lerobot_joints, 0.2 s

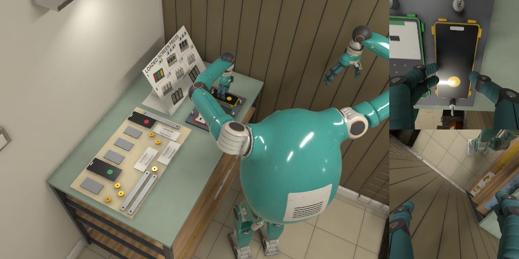R joints -18 110 63 122 -55 106 137, 267 -350 1153, 0 0 -100, 0 100 0, 126, tips 0 -75 146, 12 74 147, -12 74 147. L joints 85 31 -70 63 -98 85 6, 569 89 856, -1 -1 -100, 75 -66 0, 48, tips 0 32 145, 12 -33 146, -12 -32 146. Torso joints 472. Base. Camera -711 571 2262, 60 -15 -79, -23 -97 0
{"right_j1.pos": -17.9, "right_j2.pos": 109.6, "right_j3.pos": 63.0, "right_j4.pos": 121.8, "right_j5.pos": -55.2, "right_j6.pos": 105.7, "right_j7.pos": 137.0, "right_grip.pos": 100, "right_thumb_x.pos": 0.0, "right_thumb_y.pos": -74.9, "right_thumb_z.pos": 145.6, "right_index_x.pos": 11.5, "right_index_y.pos": 73.6, "right_index_z.pos": 146.7, "right_middle_x.pos": -11.5, "right_middle_y.pos": 73.6, "right_middle_z.pos": 146.7, "left_j1.pos": 85.4, "left_j2.pos": 31.3, "left_j3.pos": -69.7, "left_j4.pos": 62.5, "left_j5.pos": -98.3, "left_j6.pos": 84.8, "left_j7.pos": 6.4, "left_grip.pos": 38, "left_thumb_x.pos": 0.0, "left_thumb_y.pos": 32.4, "left_thumb_z.pos": 145.3, "left_index_x.pos": 11.5, "left_index_y.pos": -32.6, "left_index_z.pos": 146.2, "left_middle_x.pos": -11.5, "left_middle_y.pos": -32.4, "left_middle_z.pos": 146.5, "t1.pos": 472.4, "forward.pos": 0.0, "left.pos": 0.0, "turn_left.pos": 0.0}

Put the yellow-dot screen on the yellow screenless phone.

{"right_j1.pos": -17.9, "right_j2.pos": 109.5, "right_j3.pos": 63.0, "right_j4.pos": 121.8, "right_j5.pos": -55.2, "right_j6.pos": 105.7, "right_j7.pos": 137.0, "right_grip.pos": 100, "right_thumb_x.pos": 0.0, "right_thumb_y.pos": -74.9, "right_thumb_z.pos": 145.6, "right_index_x.pos": 11.5, "right_index_y.pos": 73.6, "right_index_z.pos": 146.8, "right_middle_x.pos": -11.5, "right_middle_y.pos": 73.6, "right_middle_z.pos": 146.8, "left_j1.pos": 85.4, "left_j2.pos": 31.3, "left_j3.pos": -69.7, "left_j4.pos": 62.4, "left_j5.pos": -98.3, "left_j6.pos": 84.9, "left_j7.pos": 6.4, "left_grip.pos": 32, "left_thumb_x.pos": 0.0, "left_thumb_y.pos": 28.4, "left_thumb_z.pos": 145.3, "left_index_x.pos": 11.5, "left_index_y.pos": -29.3, "left_index_z.pos": 146.4, "left_middle_x.pos": -11.5, "left_middle_y.pos": -27.4, "left_middle_z.pos": 146.5, "t1.pos": 472.4, "forward.pos": 0.0, "left.pos": 0.0, "turn_left.pos": 0.0}
